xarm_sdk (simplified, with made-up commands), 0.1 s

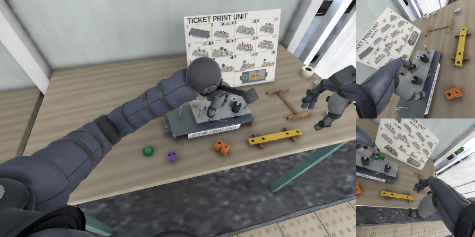R 508 -199 1054, 0 0 -100, 98 17 0, 54, tips 15 12 124, 24 81 125, 6 81 125, -10 40 66, -21 39 59. L 533 37 966, 1 -2 -100, -97 23 -2, 63, tips 15 -8 125, 24 -86 125, 6 -85 125, -10 -40 66, -22 -39 59. Base. Head 18 50. Camera 135 41 1378, 60 19 -77, 31 -95 1
right.set_servo_cartesian([508.4, -198.7, 1053.6, -179.9, 0.2, 100.1])
right.set_gripper_position(479)
right.move_thumb(14.7, 12.1, 124.2)
right.move_index(23.7, 81.2, 125.4)
right.move_middle(6.1, 81.2, 124.9)
right.move_ring(-10.1, 40.1, 66.0)
right.move_little(-21.1, 39.5, 59.4)
left.set_servo_cartesian([533.5, 36.6, 965.8, -179.1, -1.2, -103.4])
left.set_gripper_position(561)
left.move_thumb(14.7, -7.6, 124.6)
left.move_index(24.1, -86.3, 125.0)
left.move_middle(6.3, -85.5, 125.2)
left.move_ring(-9.6, -39.9, 65.7)
left.move_little(-21.5, -39.4, 59.1)
base.move(0.0, 0.0, 0.0)
head.move(17.9, 50.0)

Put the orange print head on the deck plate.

right.set_servo_cartesian([508.5, -198.8, 1053.7, -179.9, 0.3, 100.1])
right.set_gripper_position(477)
right.move_thumb(14.7, 12.2, 124.2)
right.move_index(23.7, 81.4, 125.4)
right.move_middle(6.1, 81.4, 124.9)
right.move_ring(-10.2, 40.3, 65.2)
right.move_little(-20.8, 39.5, 59.6)
left.set_servo_cartesian([526.9, 32.4, 963.4, -179.1, -1.3, -112.8])
left.set_gripper_position(559)
left.move_thumb(14.7, -7.7, 124.6)
left.move_index(24.1, -85.9, 124.8)
left.move_middle(5.8, -85.9, 125.1)
left.move_ring(-9.6, -40.0, 66.0)
left.move_little(-21.4, -39.5, 59.2)
